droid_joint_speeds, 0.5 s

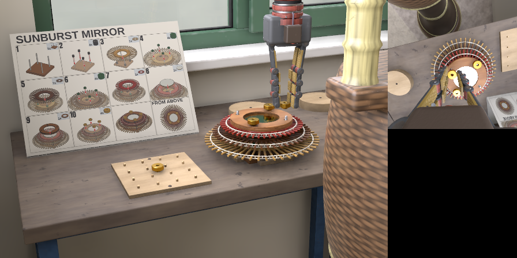R joints -14 7 46 109 2 18 -162, 419 99 134, 0 1 -100, 9 100 1, 23. Torso joints 320. Camera -647 569 474, 92 -23 -33, -25 -97 -3

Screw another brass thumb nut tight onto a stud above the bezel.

[0.01, 0.02, 0.02, -0.01, 0.00, -0.03, -0.02, 0.87, 0.000]
